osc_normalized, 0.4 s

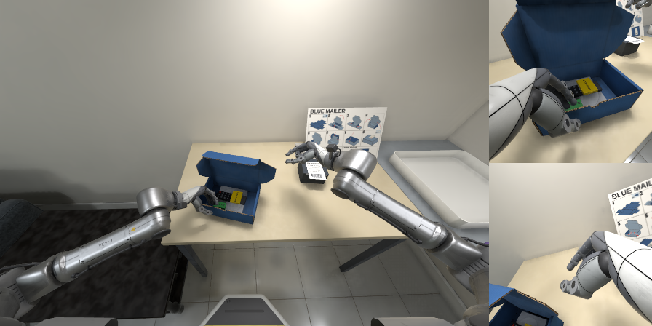R 607 -177 223, 18 80 -57, 98 -22 0, 12, tips 15 31 134, 17 70 135, 6 47 80, -11 43 71. L 474 130 73, -12 -52 -85, -97 23 0, 28, tips 15 -28 134, 25 -71 135, 6 -72 135, -11 -73 131. Base. Head 0 45. Camera 135 0 665, 71 0 -71, 0 -100 0

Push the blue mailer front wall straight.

[0.000, 0.000, 0.000, 0.000, 0.000, 0.000, 0.77, 0.000, 0.000, 0.000, 0.000, 0.000, 0.000, 0.000, 0.000, 0.000, 0.000, 0.000, 0.000, -0.003, -0.009, -0.042, 0.000, 0.000, 0.000, 0.47, 0.000, 0.000, 0.000, 0.000, 0.000, 0.000, 0.000, 0.000, 0.000, 0.000, 0.000, 0.000, 0.000, 0.000, 0.000, 0.000, 0.000]
